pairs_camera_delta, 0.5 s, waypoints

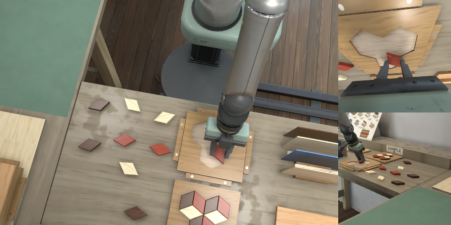R 146 115 969, -8 66 75, 98 18 -6, 33. Camera 990, 0 -29 -96

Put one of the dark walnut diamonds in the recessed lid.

position x=+0 y=+0 z=+0 grip=+10
